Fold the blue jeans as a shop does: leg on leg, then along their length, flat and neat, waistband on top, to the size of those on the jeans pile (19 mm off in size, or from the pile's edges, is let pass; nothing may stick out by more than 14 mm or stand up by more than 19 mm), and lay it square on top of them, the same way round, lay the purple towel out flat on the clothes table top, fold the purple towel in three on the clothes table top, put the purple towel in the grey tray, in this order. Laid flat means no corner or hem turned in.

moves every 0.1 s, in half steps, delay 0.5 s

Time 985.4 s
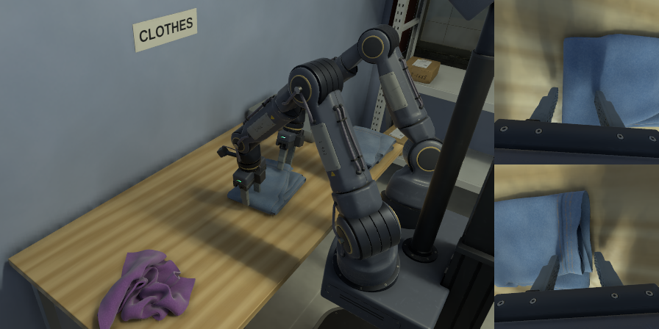C534 R540702557486597478552526581052e595589541 L513703514509599515553483583054e542587464

hold
hold
R501500497 L502500499
R501502497 L502502499
hold
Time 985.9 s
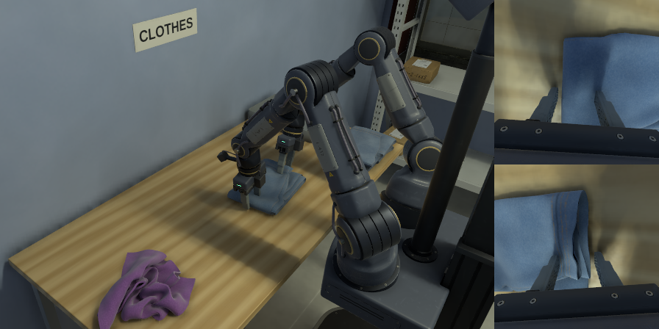C534 R540705557486597478552526581052e593591543 L513706514509598515553482583054e540589466

R502502499
L502502499
R501502497
hold
R501502497 L502500499
L502502499
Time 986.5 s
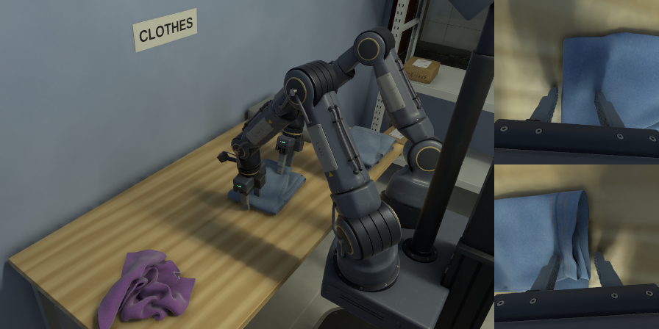C534 R540706556486597478552526581052e593591543 L513707515509598515553482583054e540589466

hold
R500502500
hold
hold
R501500497
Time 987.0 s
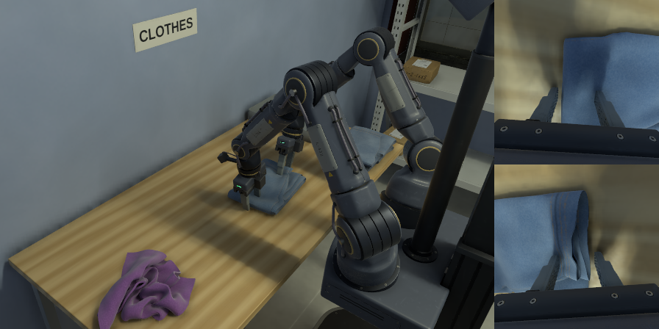C534 R540706556486597478552526581052e593591543 L513707515509598515553482583054e540590466

hold
R501500497500500500497 L502500499500500500497
R501502497
R501502497498500501500 L502502499499502498500
R498502496 L503502501
R497502495496500502497 L504500503502500499497
L504500503
R500500496497500504497 L504500503504500498497
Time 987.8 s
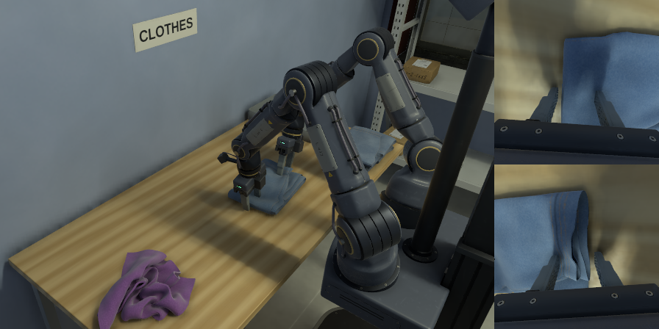C534 R540707556486596478552526581052e593591543 L513708515510598515553482583054e540590467

R499500494497500504500 L504502503
R500502496496500502497 L504502503504500498497
R500502496496500502500 L505500504504500498500
R498502496495500503497 L504500503505500497497
R497502495495500503500 L505502504505500497500
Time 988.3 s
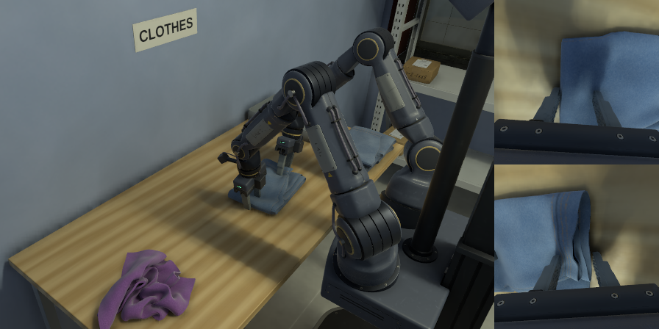C534 R539707556484596475551529581044e593592545 L514708515511598516553480582045e539590466

R499502494495500503497 L504502503504500495497
R499502494494500505500 L505502504504500495500
R499500494494500505497 L505502504507500496497
R496502493493500504500 L505502506507500496500
R497500495493500504497 L505502504508500494497
